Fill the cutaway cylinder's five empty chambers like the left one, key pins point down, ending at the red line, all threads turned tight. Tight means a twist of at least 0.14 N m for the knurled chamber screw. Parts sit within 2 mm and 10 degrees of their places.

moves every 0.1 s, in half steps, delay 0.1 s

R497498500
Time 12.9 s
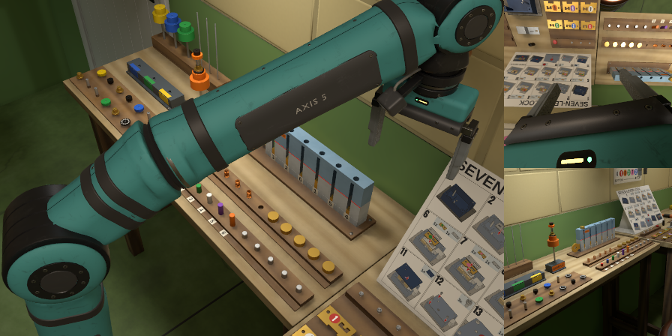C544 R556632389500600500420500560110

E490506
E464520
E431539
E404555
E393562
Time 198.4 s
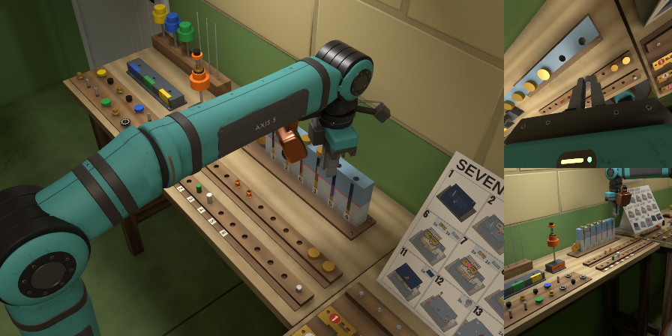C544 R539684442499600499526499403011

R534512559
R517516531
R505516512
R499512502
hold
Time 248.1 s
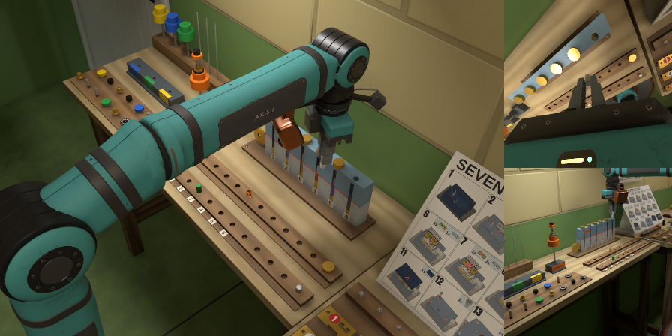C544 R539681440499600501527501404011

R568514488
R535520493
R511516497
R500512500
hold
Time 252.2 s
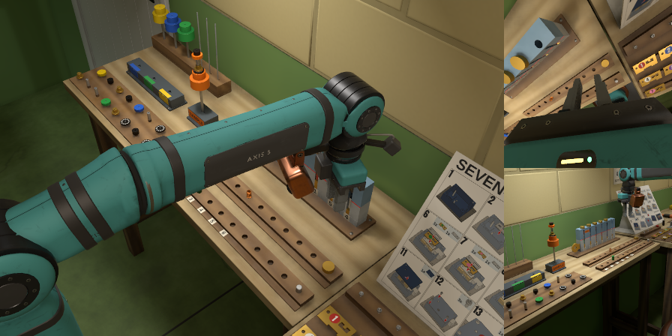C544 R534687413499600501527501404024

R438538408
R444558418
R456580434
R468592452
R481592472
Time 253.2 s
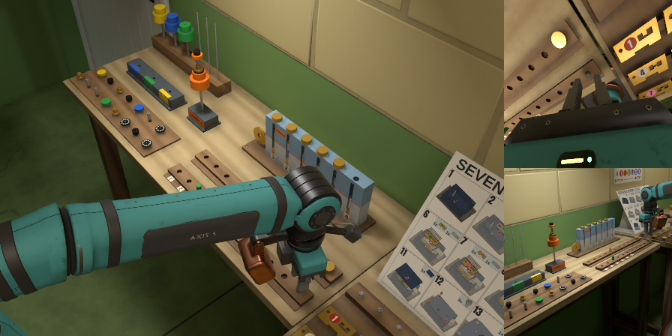C544 R520716391499600500527500404024

hold
R498500499
hold
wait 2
R498510499
R498522499
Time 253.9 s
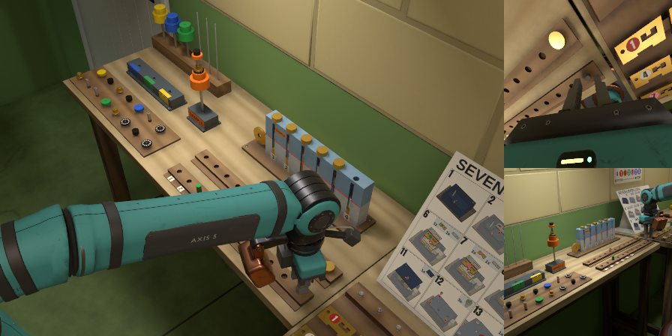C544 R519717391499600500527500404024

R498524499
R500516500
R498508499
hold
hold
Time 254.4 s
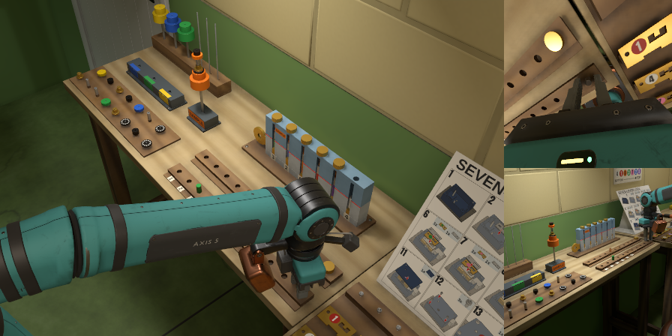C544 R519721391499600500527500404024

R499498498501502498484
hold
hold
hold
R500494500
R500478500500500500496
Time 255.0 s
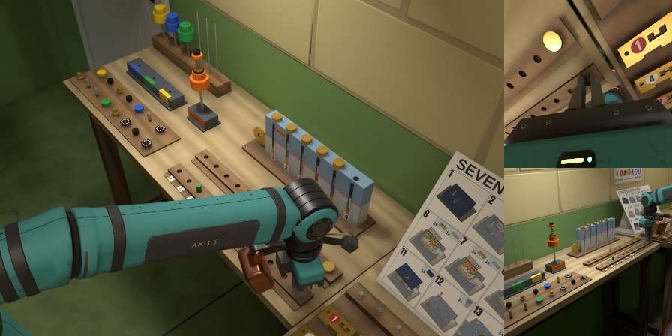C544 R519721391500600500526500403011

R500458500500500500504
R499428502
R502404507
R510386517
R520384532
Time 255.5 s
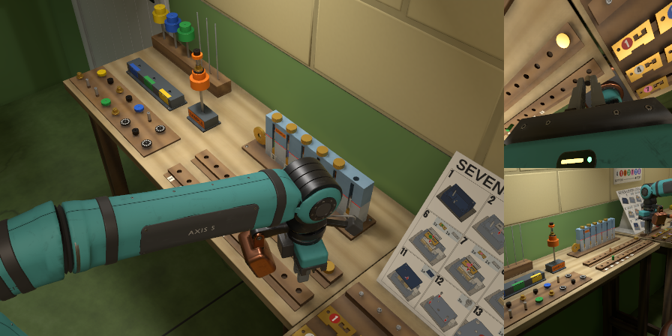C544 R521702393500600500526500403011

R534394552
R545408572
R557432588
R565452598
R567474605
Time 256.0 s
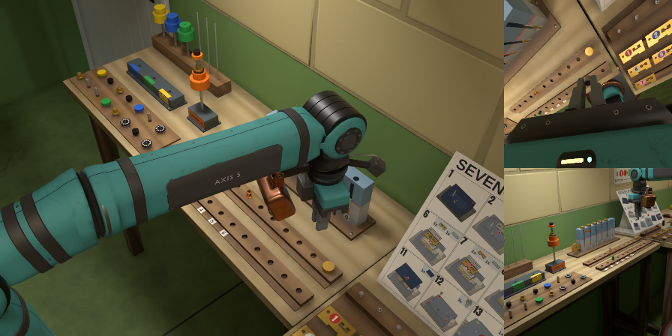C544 R533685411500600500526500403011

R569486607
R569496607
R566500602
R557504590
R545508572
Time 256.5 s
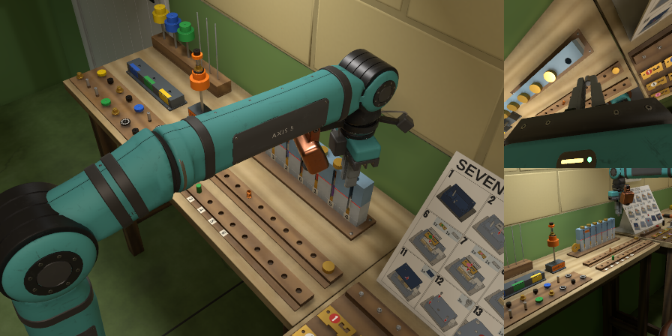C544 R547684433499600500526500403011

R527514545
R511518520
R501514504
R498508499
R498502499
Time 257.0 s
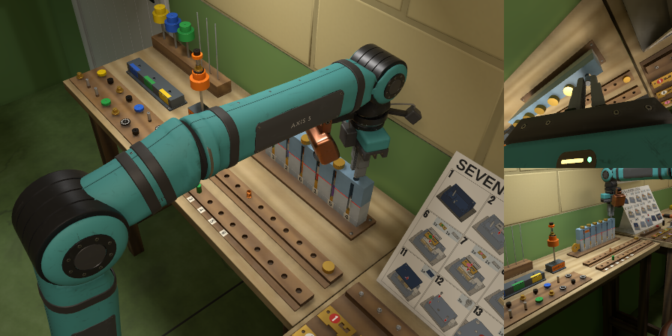C544 R551688439500600500526500403011

hold
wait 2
R498500499
R498502499
R498506499
R496508499
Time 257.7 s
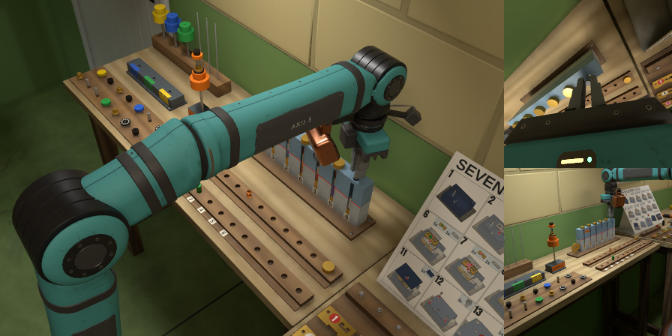C544 R551689439500600500526500403011

R496510499
R498512499
R498512499
R498510499
hold
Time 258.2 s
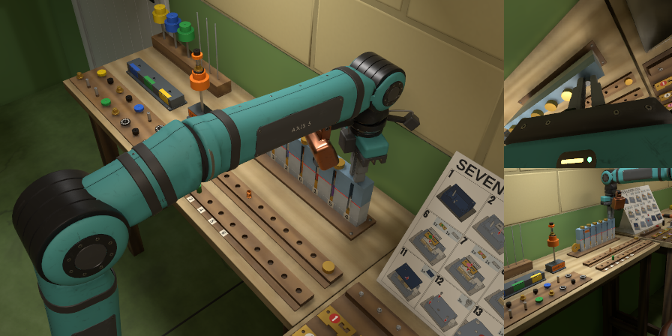C544 R551692439500600500526500403011

hold
hold
R498496499500498500513
hold
hold
hold
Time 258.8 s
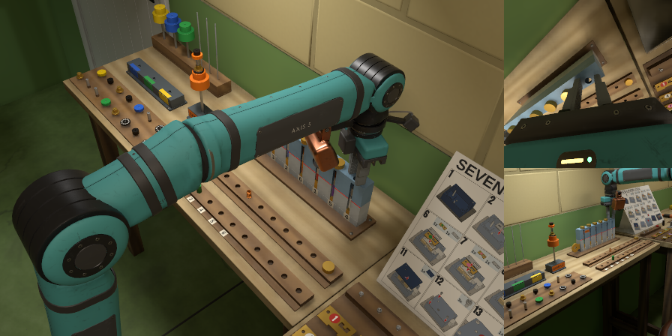C544 R551692439500600500527500404024

R496492499
R490478499
R472468505
R442470515
R414480524
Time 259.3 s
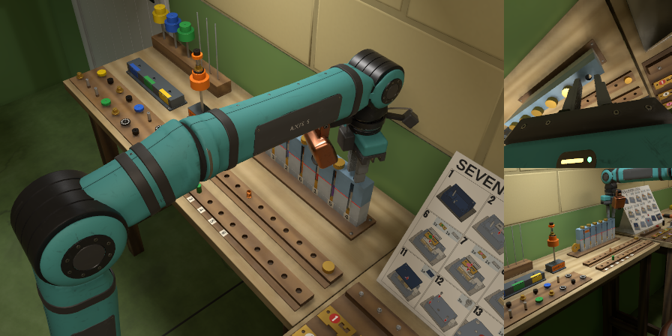C544 R548688439500600500527500404024

R393490528
R386496531
R381498532
R381500532
R381506532
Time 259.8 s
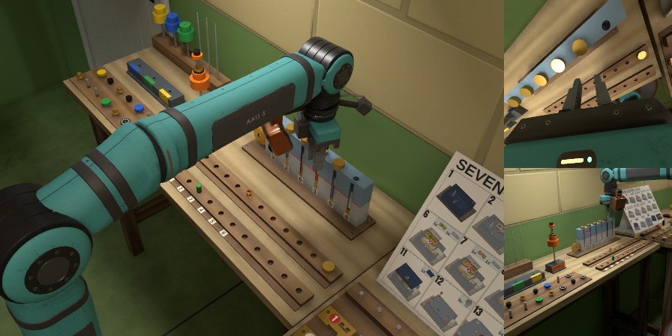C544 R524687446500600500527500404024

R386522531
R395542529
R408562525
R429584518
R451594513
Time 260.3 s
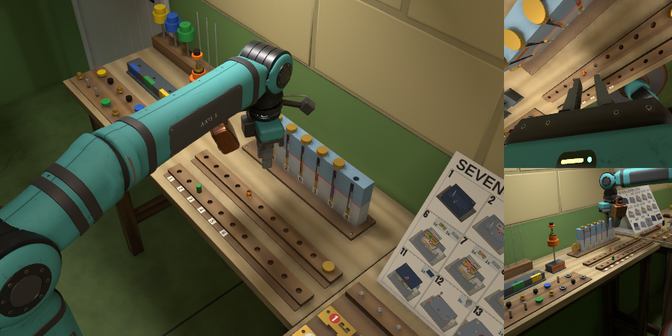C544 R500696453500600500527500404024

R471590507
R485574502
R494552498
R496532499
R499518498
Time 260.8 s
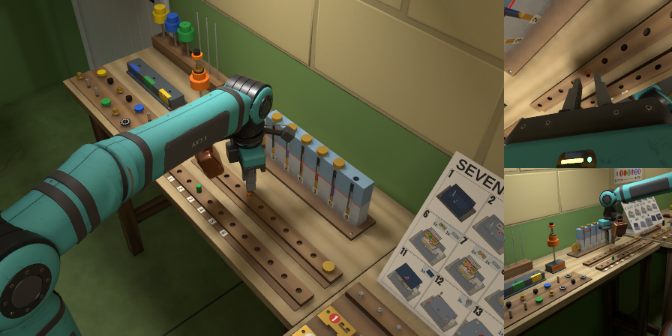C544 R495714454500600500527500404024

R498508499
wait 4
R501498498
hold
hold
R501498498
hold
hold
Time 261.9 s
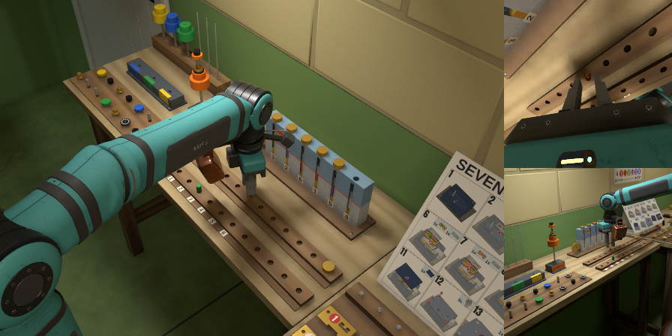C544 R495716454500600500527500404024

hold
R499510498
R499522498
R499524498
R498518499
hold
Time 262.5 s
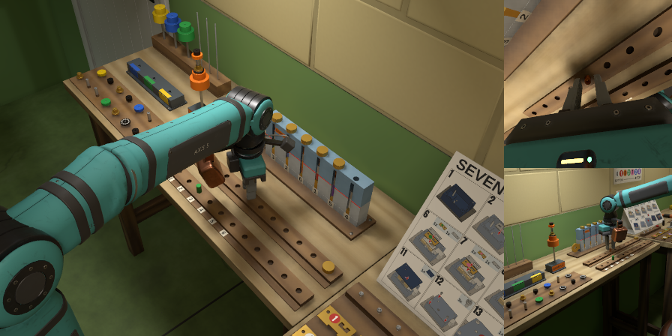C544 R495720454500600500527500404024

hold
hold
R501498498500502500484
hold
hold
hold
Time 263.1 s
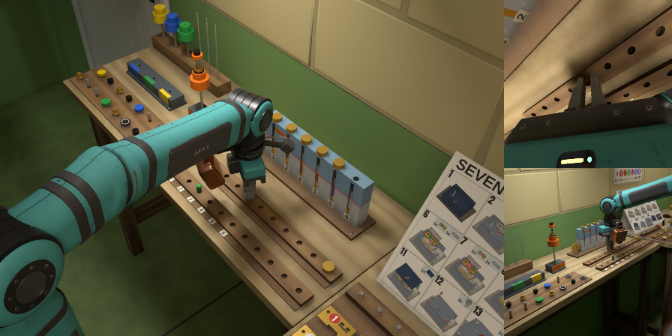C544 R495720454500600500526500403011

R499488498
R499470498500498500497
R501442498500498500497
R505414497500500500497
R516392494500500500497
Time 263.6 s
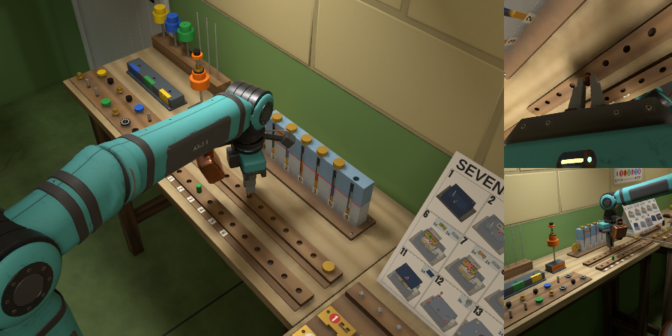C544 R495711454500600500526500404011

R530382490500500500497
R550386485500500500497
R572398478500500500497
R595420472500500500497
R611444466500500500497
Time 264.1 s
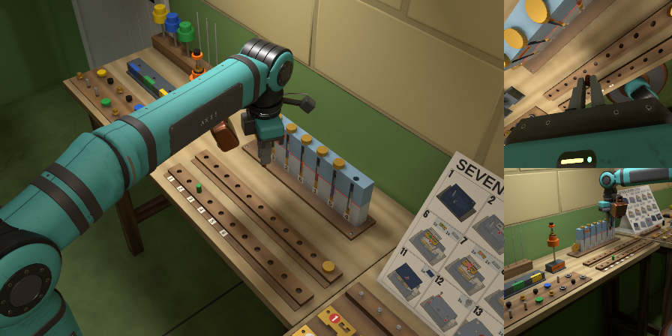C544 R510686450499600500527501404011

R620466465499502498497
R625482462499502498497
R627492462499500498497
R626498462500500500497
R615502465500500500497
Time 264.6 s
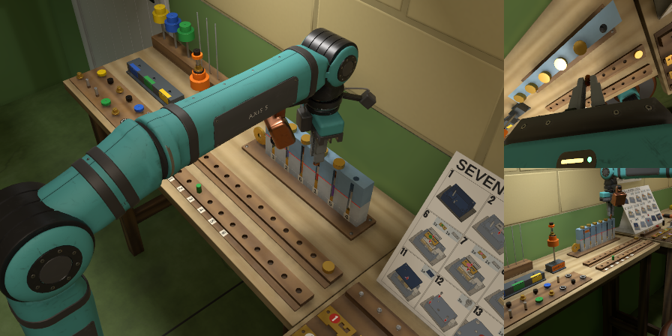C544 R539683442499600500526501404011

R600508469499500498497
R570514478499500498497
R539520488499500498497
R512518495500500500497
R501512498501500498497
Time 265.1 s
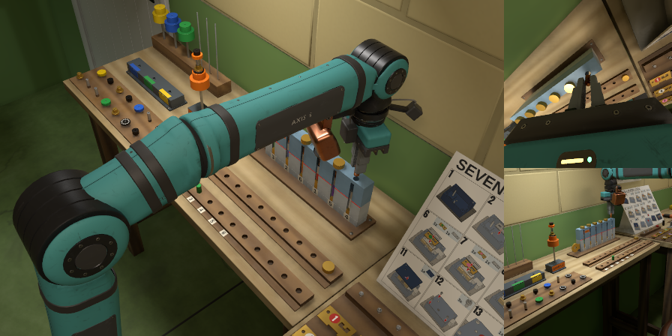C544 R551686438499600500527500404011

R498504499501500498497
R498500499501500498497
R498498499500500500497
R498498499500500500497
R498498499500500500497
R498498499500500500497
R498498499500500500497
R498498499500500500497
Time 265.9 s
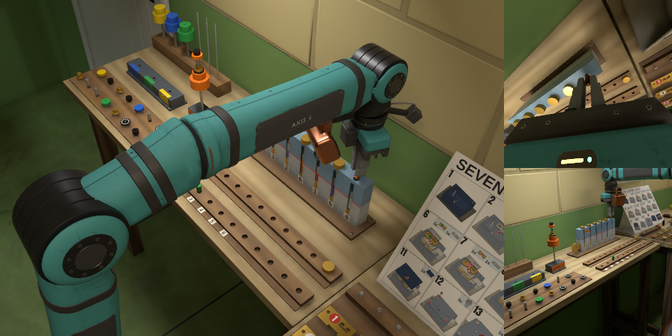C544 R551687439500600500527500404011

R496498499500500500497
R496496501500500500497
R496496501500500500497
R498496499500500500497
R498498499500500500497
R498498499500500500497
R498498499500500500497
R499500498500502500497
R499502498500502500497
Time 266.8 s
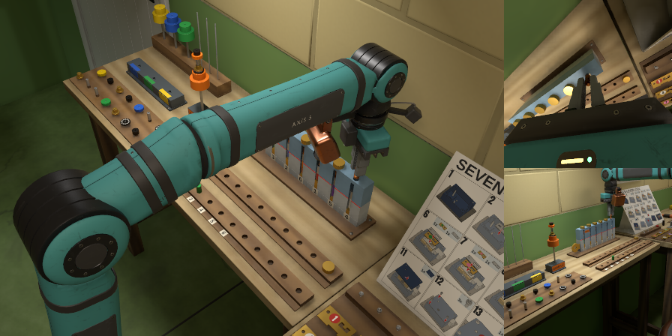C544 R551687439499600500527500404011

R498506499500500500497
R498508499501500498497
R498510499501500498497
R496510499500500500497
R498512499500500500497
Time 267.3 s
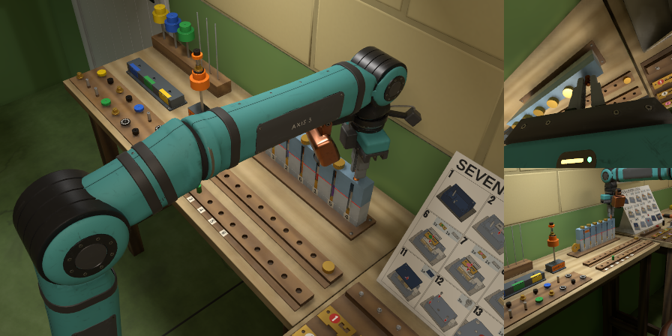C544 R551689439500600500526500403011

R498512499500500500497
R498512499500500500497
R496506499500500500497
R498502499500500500497
R498498499500500500497
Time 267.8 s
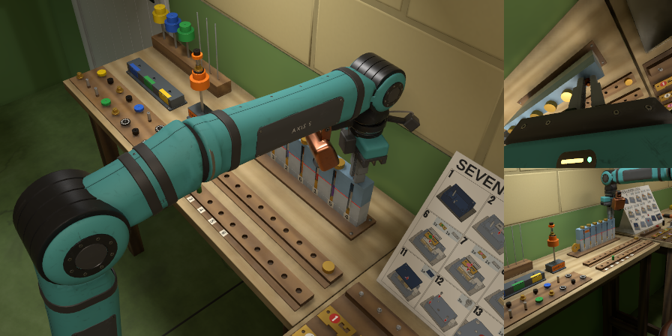C544 R551692439500600500526500403011

R498498499500500500497
R498498499500500500497
R496498499500500500514
hold
hold
hold
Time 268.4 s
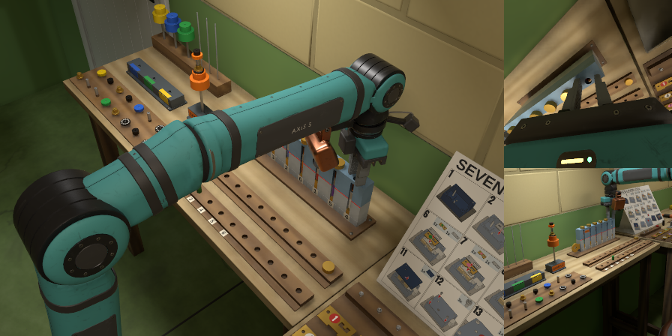C544 R550692439499600500526500403025

R499496498500500500512
R497486495
R494470490
R482466466
R470474436
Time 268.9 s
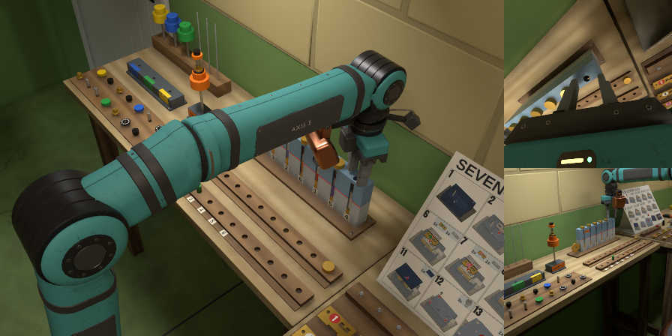C544 R549688435499600500526500403037

R457490406
R450504393
R450526393
R453546398
R461570413
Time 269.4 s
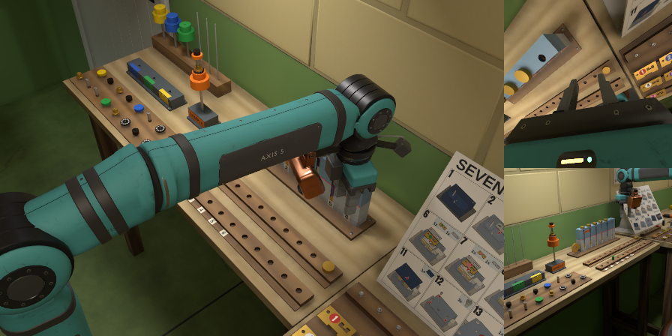C544 R539693412499600500526501403037

R467590431
R477598456
R486592474
R493572488
R497552495
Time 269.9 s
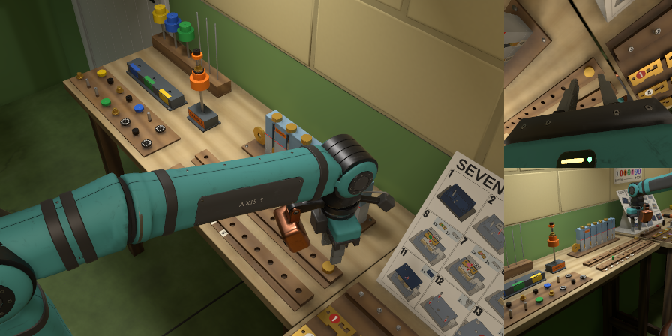C544 R535712404499600500526500403037

R498530499
R498516499
R498506499
hold
hold
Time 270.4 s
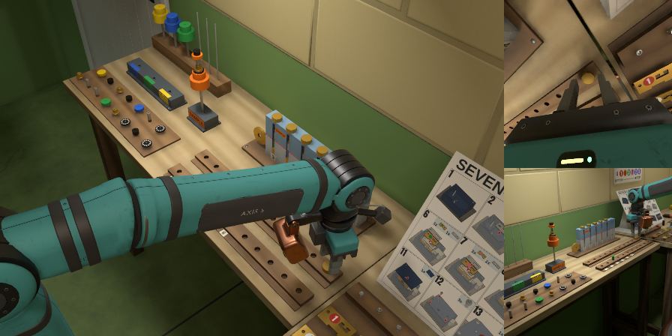C544 R535717404499600500526500403037

hold
R498510499
R498522499501500498500
R498524499
R498516499
R498506499
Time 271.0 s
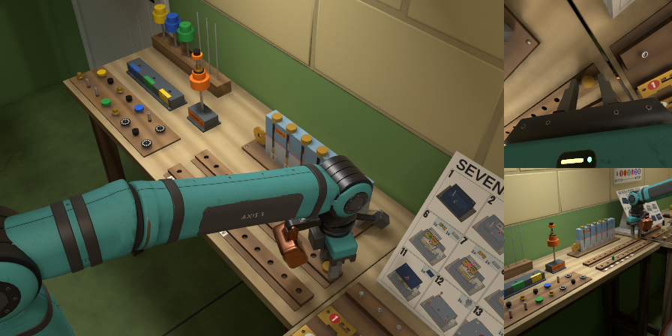C544 R535721404500600500526500403037

hold
hold
R499498498500500500479
hold
hold
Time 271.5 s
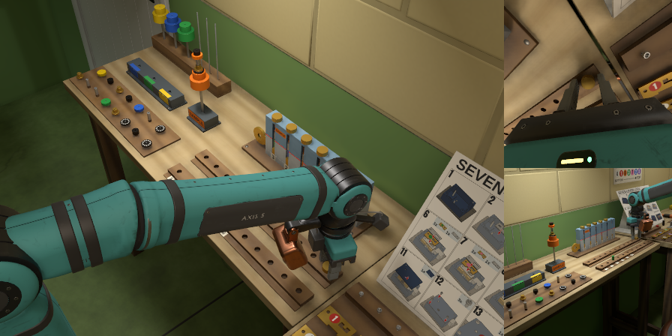C544 R535722404500600500526500403024

R498498499
R498488499
R498472499
R498448501
R499424504
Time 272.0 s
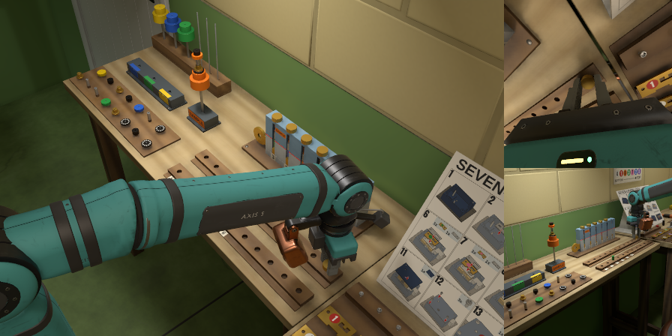C544 R535717404500600500526500403024

R503404511
R509390521
R517390538
R524398556
R532416575
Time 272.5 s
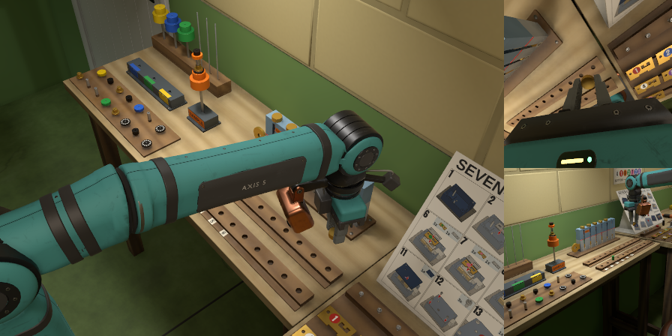C544 R538694410500600500526500403024

R538436591
R542456598
R543474603
R540490591
R531504577
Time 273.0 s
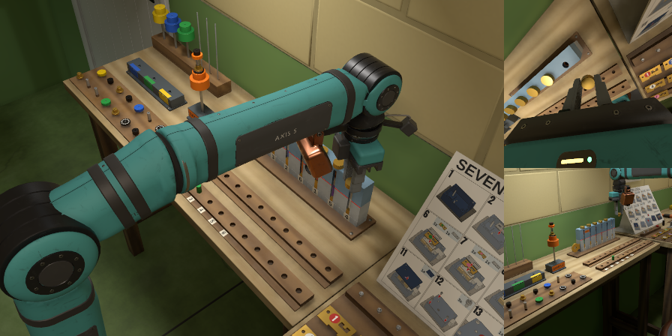C544 R548685432500600499526499403024

R521514551
R510518525
R502514507
R498508499
hold
